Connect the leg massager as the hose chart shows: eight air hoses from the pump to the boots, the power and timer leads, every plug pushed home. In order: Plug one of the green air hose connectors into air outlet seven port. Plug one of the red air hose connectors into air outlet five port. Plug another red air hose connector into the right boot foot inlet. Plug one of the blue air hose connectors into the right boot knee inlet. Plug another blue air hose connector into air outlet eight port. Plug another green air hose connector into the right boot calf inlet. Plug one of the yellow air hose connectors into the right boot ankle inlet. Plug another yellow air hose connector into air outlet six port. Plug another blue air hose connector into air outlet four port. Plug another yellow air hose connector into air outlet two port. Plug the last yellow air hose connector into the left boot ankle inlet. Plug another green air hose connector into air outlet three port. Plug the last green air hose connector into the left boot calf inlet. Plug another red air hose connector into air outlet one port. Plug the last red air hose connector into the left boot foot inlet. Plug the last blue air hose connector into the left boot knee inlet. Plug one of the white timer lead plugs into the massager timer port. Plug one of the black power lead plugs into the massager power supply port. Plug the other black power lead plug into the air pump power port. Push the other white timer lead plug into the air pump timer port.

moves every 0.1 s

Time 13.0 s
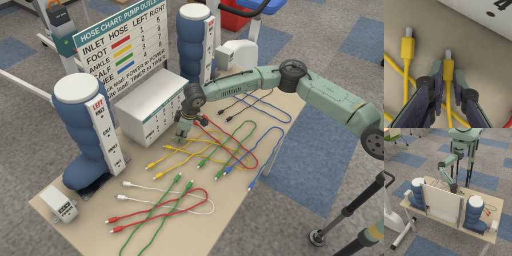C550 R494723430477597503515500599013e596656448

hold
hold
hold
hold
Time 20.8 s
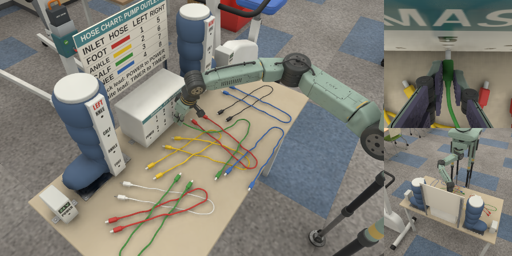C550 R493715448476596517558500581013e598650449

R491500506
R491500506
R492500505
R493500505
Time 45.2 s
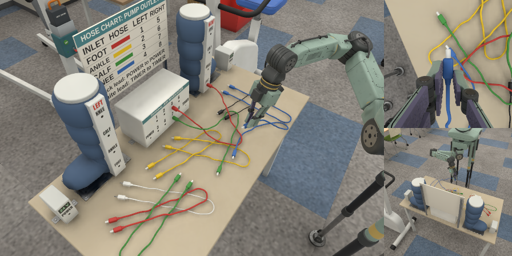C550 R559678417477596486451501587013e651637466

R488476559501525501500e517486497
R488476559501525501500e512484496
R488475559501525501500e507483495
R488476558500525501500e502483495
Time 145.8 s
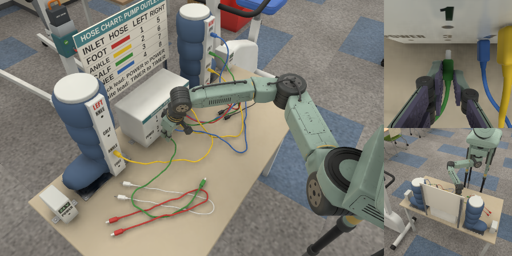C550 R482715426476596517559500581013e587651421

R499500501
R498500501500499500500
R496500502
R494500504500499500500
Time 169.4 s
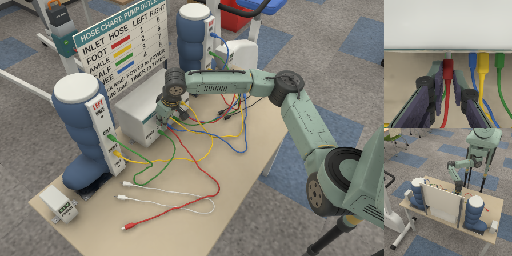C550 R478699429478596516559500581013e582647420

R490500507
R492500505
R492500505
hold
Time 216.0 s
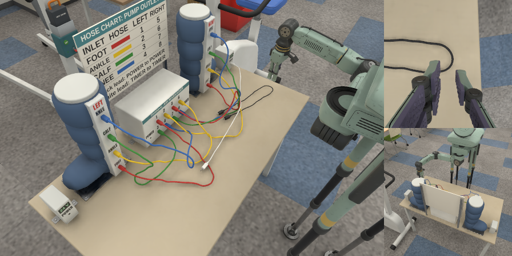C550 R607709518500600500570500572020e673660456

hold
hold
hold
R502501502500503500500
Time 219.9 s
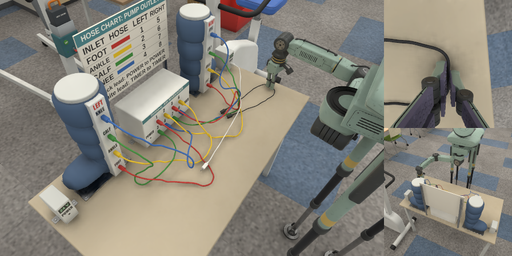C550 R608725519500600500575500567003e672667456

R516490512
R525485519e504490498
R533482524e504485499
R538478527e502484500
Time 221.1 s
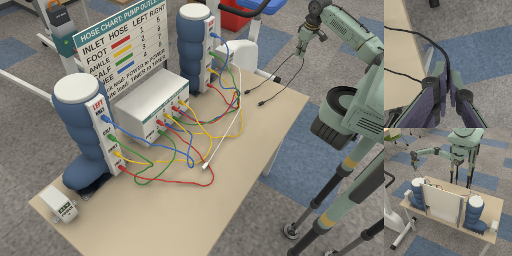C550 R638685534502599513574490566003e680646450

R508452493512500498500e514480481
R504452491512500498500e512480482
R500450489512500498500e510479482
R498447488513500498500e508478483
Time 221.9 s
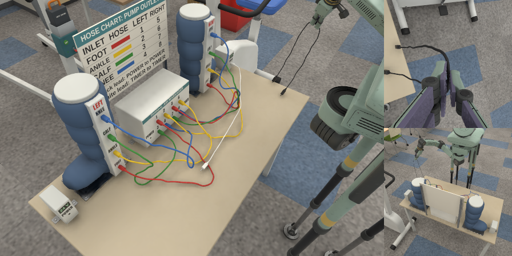C550 R639641525508587549573462557003e688628435

R498464491509500499500e502487489
R498476494506500499500e501491492
R499487497503500500500
R499494499502500500500
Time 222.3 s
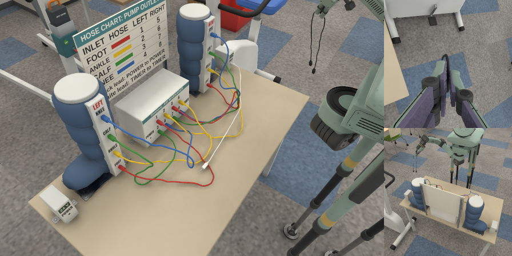C550 R638630522509582557572455553003e688624431

R500498500
hold
hold
hold
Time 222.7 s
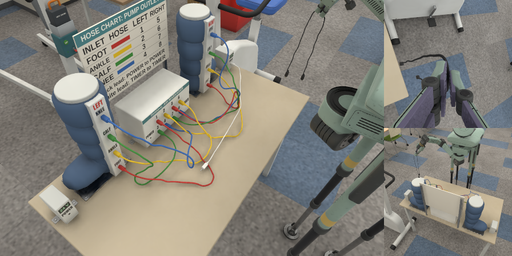C550 R638630522509581558572455552003e688624431

hold
hold
hold
hold
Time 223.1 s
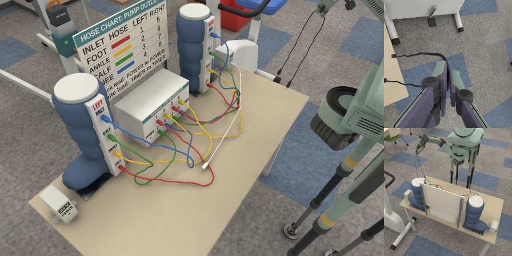C550 R638630522509581558572455552003e688624431

hold
hold
hold
hold
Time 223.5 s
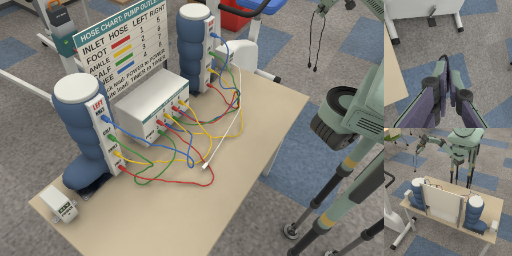C550 R638630522509581558572455552003e688624431

hold
hold
hold
hold
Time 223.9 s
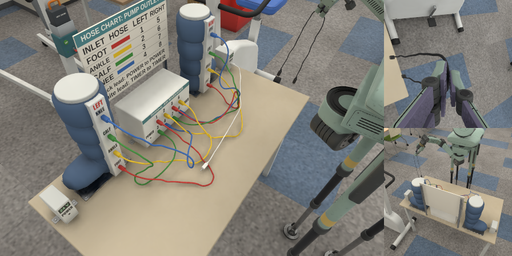C550 R638630522509581558572455552003e688624431

hold
hold
hold
hold
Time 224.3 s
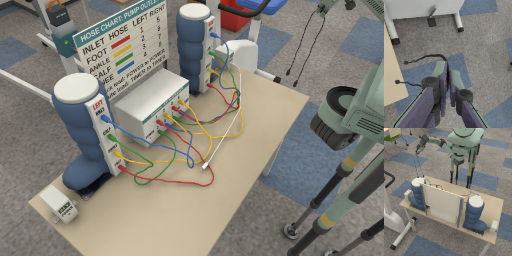C550 R638630522509581558572455552003e688624431

hold
hold
hold
hold
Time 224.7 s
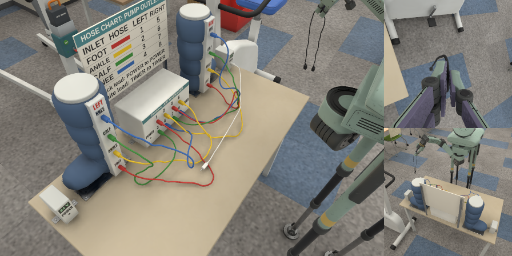C550 R638630522509581558572455552003e688624431

hold
hold
hold
hold
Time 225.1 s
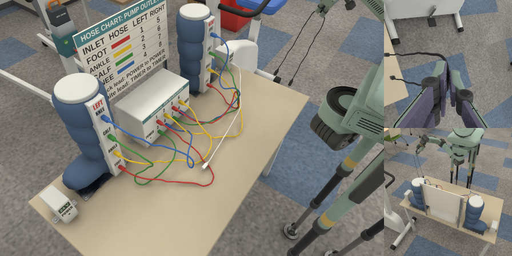C550 R638630522509581558572455552003e688624431

hold
hold
hold
hold
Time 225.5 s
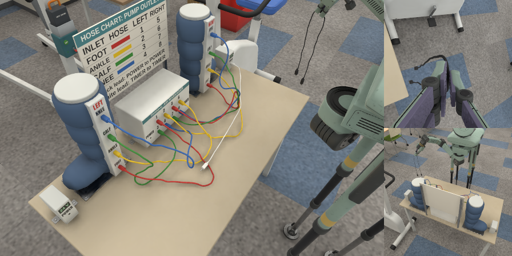C550 R638630522509581558572455552003e688624431

hold
hold
hold
hold
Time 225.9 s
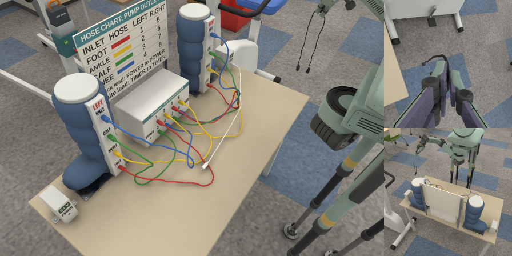C550 R638630522509581558572455552003e688624431

hold
hold
hold
hold
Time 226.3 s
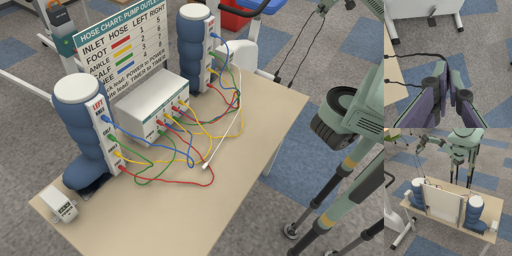C550 R638630522509581558572455552003e688624431

hold
hold
hold
hold
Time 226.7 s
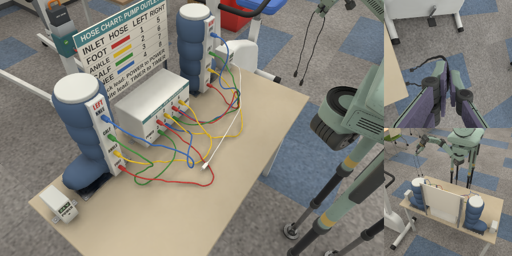C550 R638630522509581558572455552003e688624431

hold
hold
hold
hold
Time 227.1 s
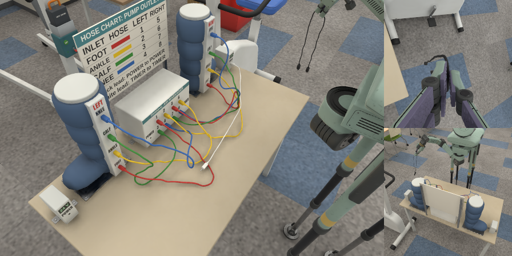C550 R638630522509581558572455552003e688624431

hold
hold
hold
hold
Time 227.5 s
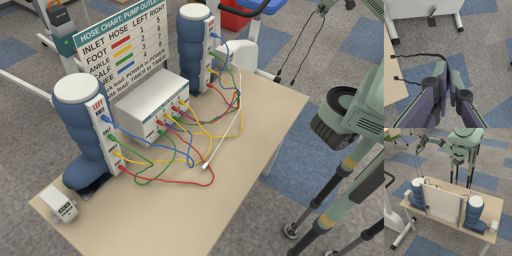C550 R638630522509581558572455552003e688624431

hold
hold
hold
hold
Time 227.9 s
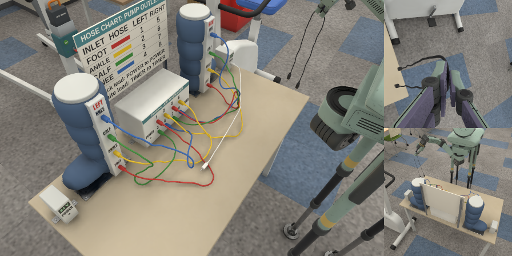C550 R638630522509581558572455552003e688624431

hold
B500503500
B499507500
B498512500
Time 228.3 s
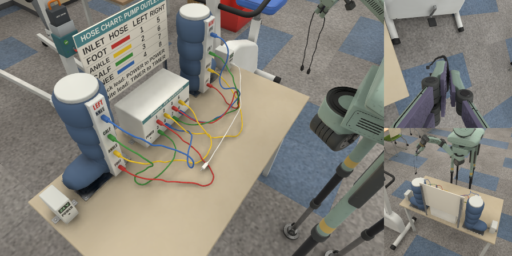C550 R637630521509581557572455552003e688624430

B497516500
B497521500
B496526500
B496530500
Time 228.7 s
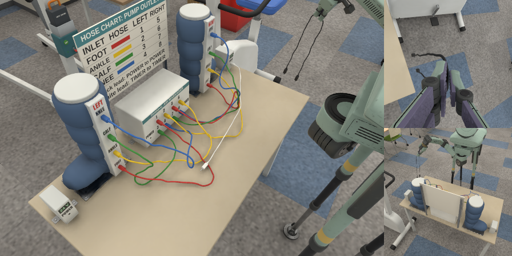C550 R634630514509581558572455552003e684624422

B495534501
B494537501
B494539500
B494541500
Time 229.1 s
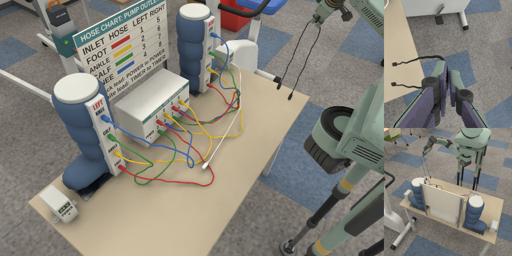C550 R626629499509581558572455552003e677624409

B494543500
B493544500
B493544500
B493544501
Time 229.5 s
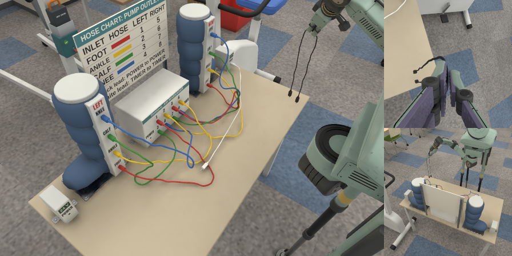C550 R618629483509581558572455552003e668624392

B494544501
B494542500
B494539500
B494536500
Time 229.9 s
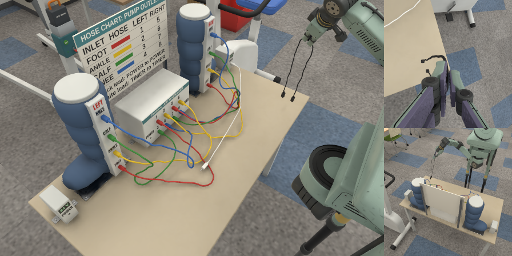C550 R609629467509581558572455552003e660624376

B495534500
B496531500
B496526500
B497522500
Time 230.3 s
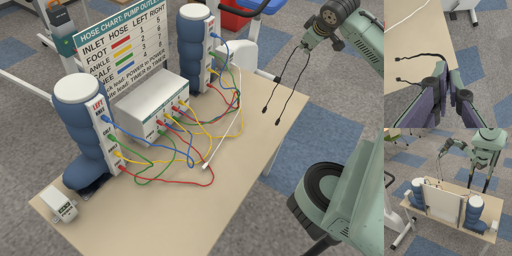C550 R603630455509581558572455552003e654624364

B497518500
B498513501
B499507500
hold
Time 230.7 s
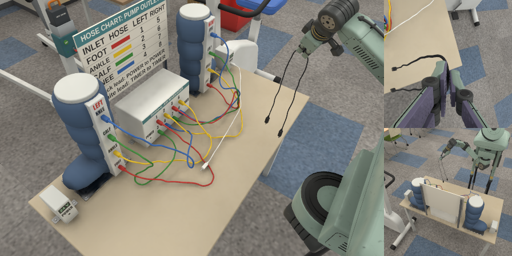C550 R600629449509581558572455552003e651624359

hold
hold
hold
hold
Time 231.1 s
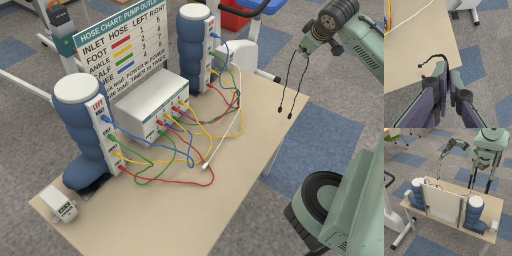C550 R601630450509581558572455552003e651624359

hold
hold
hold
R499501499
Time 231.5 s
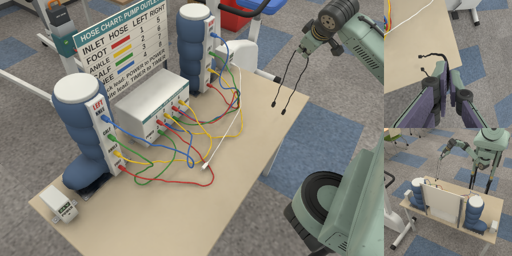C550 R601630450509581558572455552003e651624359

R498504497499500501500
R495510492497500501500
R491516487496500501500
R486524482494500502500
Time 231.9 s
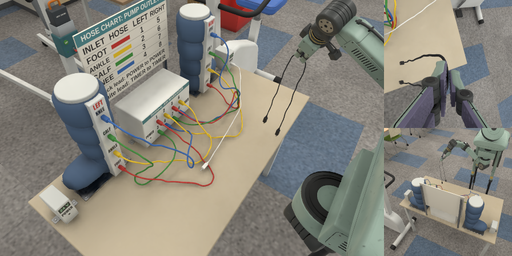C550 R598633446508583555573457554003e652626359

R483529478492500503500e503509501
R481532476491499503500e503508500
R481533474491499503500
R481533474491500503500
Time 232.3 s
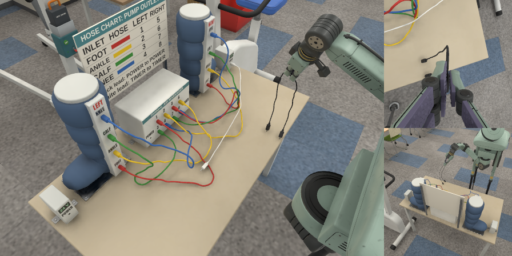C550 R591647436504589545574467559003e653630359

R480533474491500502500e502509502
R480533475491499502500e502496495
R480533475491499502500e501495496
R481532475491500503500e500502501
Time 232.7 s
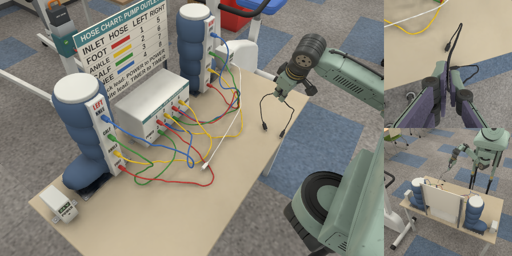C550 R582661426502594534574476562003e654631358

R480534474491500502500
R480533475491500502500
R480534474491499501500
R480534474491500501500e496511511
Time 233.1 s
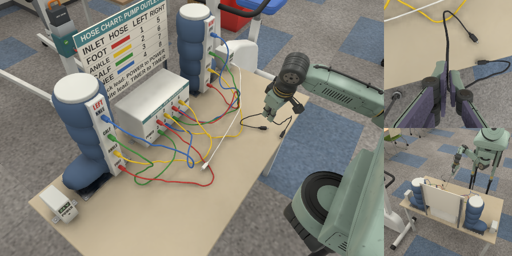C550 R574675415499598522575486565003e653635362

R480534474491500501500e495509511
R480533474491500500500e493508513
R480533474491500500500e490511516
R480534474491500500500e489513517
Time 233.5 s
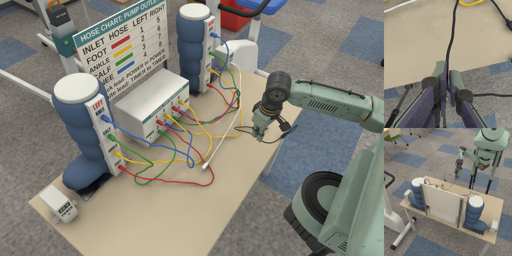C550 R565690404499600509575495566003e650639367

R480533475492500500500e488512517
R480534474494500499500e488511517
R480533474
R480533473498499500500
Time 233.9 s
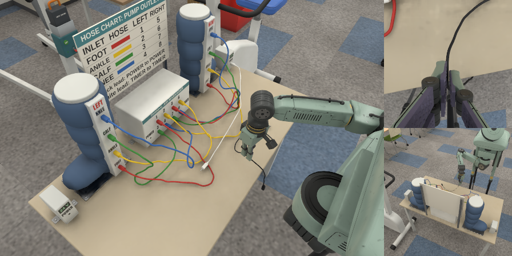C550 R557704393501600501575499566003e645644375

R480534473
R481533474
R481531475
R484526478e483511515
